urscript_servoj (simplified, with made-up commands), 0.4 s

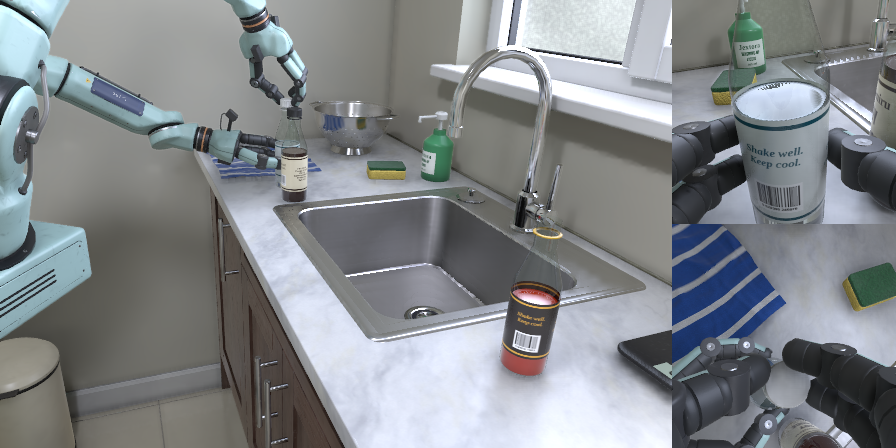R joints -22 40 -36 82 -20 38 87, 785 -339 1115, 46 -19 -87, -13 -98 15, 15, tips 0 -21 176, 15 8 173, -15 25 178. L joints -13 91 18 46 -97 -38 150, 780 -337 967, 30 -93 -23, -95 -31 0, 49, tips 0 37 176, 15 -35 178, -15 -35 178. Torso joints 589. Camera -421 -767 1335, 90 22 -39, 25 -97 3
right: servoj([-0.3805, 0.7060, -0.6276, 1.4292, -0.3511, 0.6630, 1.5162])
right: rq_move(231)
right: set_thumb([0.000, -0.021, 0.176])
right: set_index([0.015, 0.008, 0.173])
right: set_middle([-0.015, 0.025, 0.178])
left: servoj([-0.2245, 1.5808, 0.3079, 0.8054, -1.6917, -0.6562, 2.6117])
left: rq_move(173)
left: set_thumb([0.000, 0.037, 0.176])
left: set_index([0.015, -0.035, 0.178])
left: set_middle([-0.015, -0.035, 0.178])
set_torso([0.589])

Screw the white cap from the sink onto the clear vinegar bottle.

right: servoj([-0.5016, 0.9492, -0.8702, 1.1873, -0.3988, 1.0217, 1.9951])
right: rq_move(255)
right: set_thumb([0.000, -0.007, 0.171])
right: set_index([0.015, 0.009, 0.173])
right: set_middle([-0.015, 0.002, 0.169])
left: servoj([-0.2259, 1.5819, 0.3055, 0.7998, -1.6936, -0.6581, 2.6201])
left: rq_move(198)
left: set_thumb([0.000, 0.024, 0.173])
left: set_index([0.015, -0.027, 0.176])
left: set_middle([-0.015, -0.027, 0.176])
